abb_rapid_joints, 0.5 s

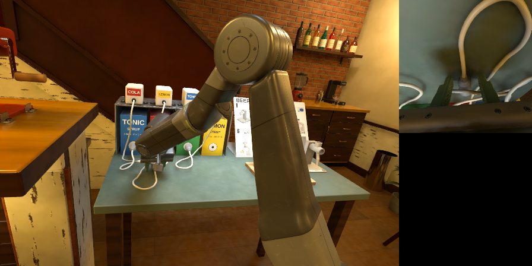R joints -30 35 90 -30 32 55, 624 195 19, 50 -1 -86, 3 100 0, 44. Torso joints 323. Base. Camera -80 311 411, 88 -35 -32, -33 -94 11
MoveAbsJ [-30.2,34.9,90.5,-30.0,31.7,54.5], vmax, fine, tool0;
g_MoveTo 43.9;
Set_torso [323.4];
Set_base [0.0,0.0,0.0];

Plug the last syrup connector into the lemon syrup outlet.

MoveAbsJ [-29.3,36.5,87.6,-28.8,33.0,53.1], vmax, fine, tool0;
g_MoveTo 44.0;
